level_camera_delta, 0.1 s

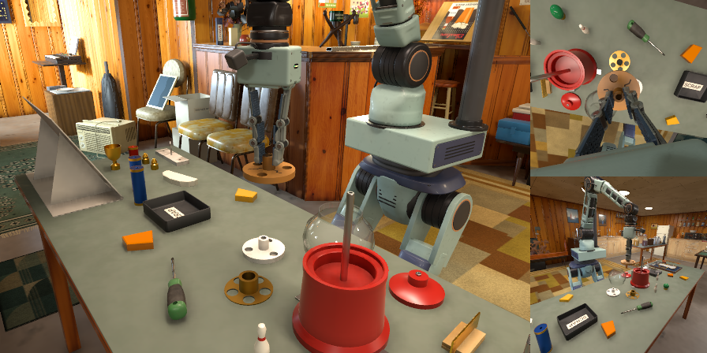R 7 215 686, 0 100 0, -91 0 41, 23. Base. Camera 486, 0 36 93, 100 0 0

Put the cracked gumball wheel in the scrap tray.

R465520540501500500478 B500500500
